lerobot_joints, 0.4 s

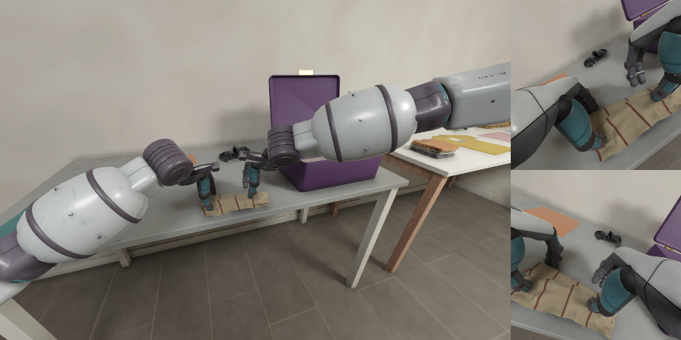R joints -21 134 51 113 60 -45 89, 815 -158 844, 9 19 -98, 99 -7 8, 35, tips 21 30 154, 30 86 155, 5 86 155. L joints 104 31 -60 106 43 -81 59, 823 -17 826, 6 -18 -98, -99 14 -8, 56, tips 21 -20 153, 30 -96 155, 5 -96 155. Torso joints 237. Base. Head -16 28. Camera 279 -25 1211, 85 -24 -47, -28 -96 0
{"right_j1.pos": -20.7, "right_j2.pos": 133.8, "right_j3.pos": 50.6, "right_j4.pos": 112.6, "right_j5.pos": 60.3, "right_j6.pos": -45.1, "right_j7.pos": 89.2, "right_grip.pos": 30, "right_thumb_x.pos": 21.4, "right_thumb_y.pos": 30.5, "right_thumb_z.pos": 153.6, "right_index_x.pos": 30.2, "right_index_y.pos": 85.9, "right_index_z.pos": 155.1, "right_middle_x.pos": 5.4, "right_middle_y.pos": 86.2, "right_middle_z.pos": 154.8, "left_j1.pos": 103.6, "left_j2.pos": 30.6, "left_j3.pos": -60.0, "left_j4.pos": 106.3, "left_j5.pos": 42.8, "left_j6.pos": -80.6, "left_j7.pos": 58.6, "left_grip.pos": 47, "left_thumb_x.pos": 21.2, "left_thumb_y.pos": -19.7, "left_thumb_z.pos": 152.8, "left_index_x.pos": 29.9, "left_index_y.pos": -96.2, "left_index_z.pos": 154.8, "left_middle_x.pos": 5.4, "left_middle_y.pos": -96.3, "left_middle_z.pos": 154.5, "t1.pos": 236.8, "forward.pos": 0.0, "left.pos": 0.0, "turn_left.pos": 0.0, "pan.pos": -16.1, "tilt.pos": 27.8}

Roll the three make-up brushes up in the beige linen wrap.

{"right_j1.pos": -20.8, "right_j2.pos": 133.6, "right_j3.pos": 50.5, "right_j4.pos": 113.2, "right_j5.pos": 59.5, "right_j6.pos": -45.3, "right_j7.pos": 89.8, "right_grip.pos": 37, "right_thumb_x.pos": 21.4, "right_thumb_y.pos": 27.2, "right_thumb_z.pos": 153.6, "right_index_x.pos": 30.2, "right_index_y.pos": 88.9, "right_index_z.pos": 155.1, "right_middle_x.pos": 5.4, "right_middle_y.pos": 89.2, "right_middle_z.pos": 154.8, "left_j1.pos": 103.4, "left_j2.pos": 30.8, "left_j3.pos": -59.9, "left_j4.pos": 106.9, "left_j5.pos": 42.7, "left_j6.pos": -80.7, "left_j7.pos": 58.9, "left_grip.pos": 55, "left_thumb_x.pos": 21.2, "left_thumb_y.pos": -15.8, "left_thumb_z.pos": 153.4, "left_index_x.pos": 29.9, "left_index_y.pos": -100.1, "left_index_z.pos": 154.8, "left_middle_x.pos": 5.3, "left_middle_y.pos": -100.2, "left_middle_z.pos": 154.6, "t1.pos": 236.8, "forward.pos": 0.1, "left.pos": 0.1, "turn_left.pos": 0.0, "pan.pos": -16.1, "tilt.pos": 27.8}
